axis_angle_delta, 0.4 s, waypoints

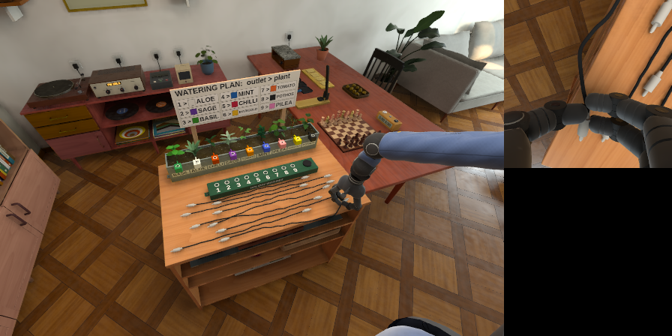R 673 -508 45, 6 1 -100, 83 56 6, 0, tips 0 -12 157, 15 6 158, -15 11 160. Base. Camera 137 -21 921, 68 -9 -73, -14 -99 0

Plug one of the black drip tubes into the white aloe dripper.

position: 1.2 2.3 10.7; rotation: 0.50 -0.53 -0.68 14.8; thumb: 0.0 1.2 -0.8; index: 0.0 -0.8 -0.5; middle: 0.0 -1.4 -0.7
base: 0.0 0.0 0.0
